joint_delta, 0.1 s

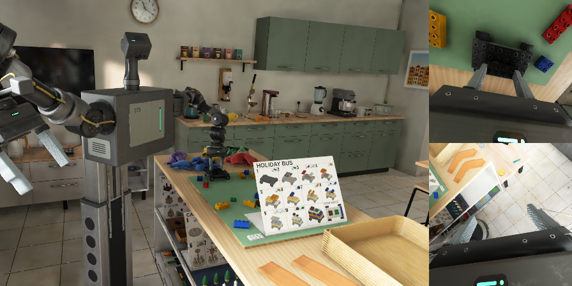R joints -6 123 1 66 -64 55 68, 455 -673 490, 49 27 -83, 40 -91 -6, 110. L joints 87 114 -117 121 -64 -14 -127, 147 593 72, 0 1 -100, -65 -76 -1, 57. Torso joints 834. Base. Camera 975 -1013 702, -45 85 -26, 88 48 5

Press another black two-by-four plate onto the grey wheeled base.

R501500500500500499500500 L500500500500500500500490 B500500500
